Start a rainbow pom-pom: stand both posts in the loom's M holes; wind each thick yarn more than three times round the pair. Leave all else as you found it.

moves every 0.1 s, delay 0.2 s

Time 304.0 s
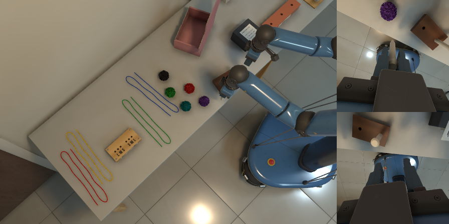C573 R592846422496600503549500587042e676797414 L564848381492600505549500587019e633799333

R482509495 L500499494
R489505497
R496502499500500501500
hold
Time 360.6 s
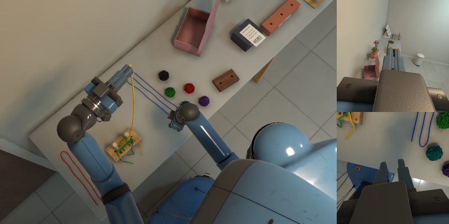C573 R506851349474596510537500593022e571804281 L473714352565498576576500435002e458779266

L448524494
L446513475500499501500
L449505463
L454502456
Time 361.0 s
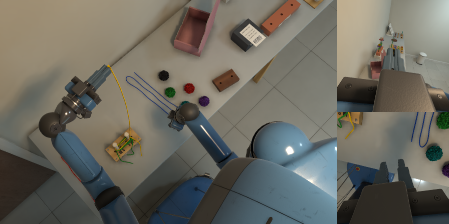C573 R506851349474596510537500593022e571804281 L452728355564498577577499436002e453779262

L458502453499500500500
L461504452499499501500
L469511449
L482521448499500500500
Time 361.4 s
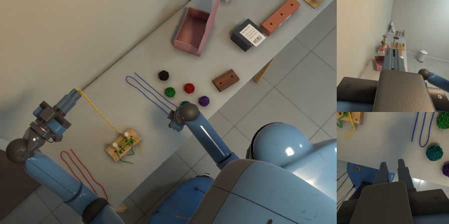C573 R506851349474596510537500593022e571804281 L431729335563499577577500437002e443780252

L504532454499500500500
L524541461499499501500
L536543471
L544541481499500501500
